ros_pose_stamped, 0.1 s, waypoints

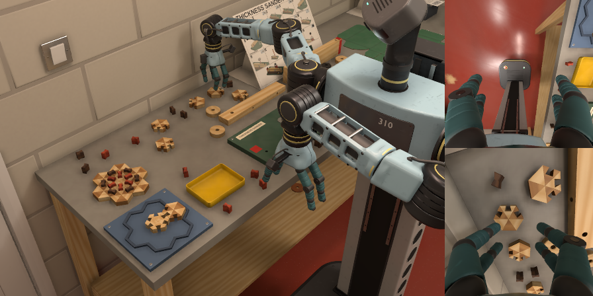R -63 -745 72, 1 1 -100, 21 98 1, 56, tips 19 -36 131, 19 36 131, -19 36 131, -19 -36 131. L 344 -51 245, 0 0 -100, 0 -100 0, 112, tips 19 66 131, 19 -66 131, -19 -66 131, -19 66 131. Base. Camera 1018 439 1001, -54 -58 -61, -71 70 -3
right_pose: {position: {x: -0.0629, y: -0.7452, z: 0.0721}, orientation: {x: 0.108, y: 0.994, z: 0.004, w: 0.006}}
right_gripper: {position: 0.0557}
right_thumb: {thumb_x: 0.0187, thumb_y: -0.0362, thumb_z: 0.1309}
right_index: {index_x: 0.0186, index_y: 0.0357, index_z: 0.1310}
right_middle: {middle_x: -0.0186, middle_y: 0.0359, middle_z: 0.1308}
right_ring: {ring_x: -0.0186, ring_y: -0.0360, ring_z: 0.1308}
left_pose: {position: {x: 0.3441, y: -0.0509, z: 0.2451}, orientation: {x: -1.000, y: 0.000, z: 0.000, w: 0.000}}
left_gripper: {position: 0.1117}
left_thumb: {thumb_x: 0.0186, thumb_y: 0.0661, thumb_z: 0.1310}
left_index: {index_x: 0.0186, index_y: -0.0661, index_z: 0.1310}
left_middle: {middle_x: -0.0186, middle_y: -0.0661, middle_z: 0.1310}
left_ring: {ring_x: -0.0186, ring_y: 0.0662, ring_z: 0.1310}
base: {forward: 0.0000, left: 0.0000, turn_left: 0.000}

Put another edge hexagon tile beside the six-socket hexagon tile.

right_pose: {position: {x: -0.0841, y: -0.7623, z: 0.0497}, orientation: {x: 0.113, y: 0.994, z: -0.002, w: 0.001}}
right_gripper: {position: 0.0561}
right_thumb: {thumb_x: 0.0187, thumb_y: -0.0360, thumb_z: 0.1309}
right_index: {index_x: 0.0186, index_y: 0.0359, index_z: 0.1311}
right_middle: {middle_x: -0.0186, middle_y: 0.0356, middle_z: 0.1308}
right_ring: {ring_x: -0.0186, ring_y: -0.0357, ring_z: 0.1309}
left_pose: {position: {x: 0.3441, y: -0.0508, z: 0.2449}, orientation: {x: -1.000, y: 0.000, z: 0.001, w: 0.000}}
base: {forward: 0.0003, left: 0.0005, turn_left: -0.001}
